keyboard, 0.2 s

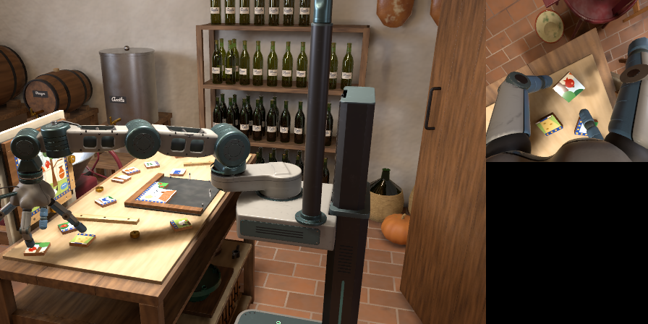R -575 619 1093, -7 100 -1, -7 0 100, 77, tips 0 -48 157, 124 0 138, 0 48 157, -124 0 138. Base. Camera 1510, 0 35 94, 100 0 0

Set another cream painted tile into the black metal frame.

> f27 w1 e1 x8 thumb 0 4 0 middle 0 -5 0
